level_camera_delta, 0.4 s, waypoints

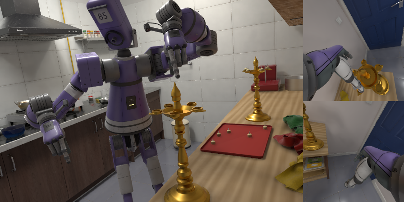R -343 312 781, 24 97 9, 32 0 -95, 52, tips 15 1 125, 15 93 126, 6 43 74, -10 40 66. L 66 65 738, 0 100 0, -5 0 100, 71, tips 15 12 123, 15 -104 124, 6 -44 74, -10 -40 66. Base. Camera 505, -2 19 98, 99 12 0

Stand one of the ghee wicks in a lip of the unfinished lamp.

R500499500500500500501t500500500i500500500m500501500r500500500 L499499500500500500499t500500500i500498500m500500500r500500500 B500500500
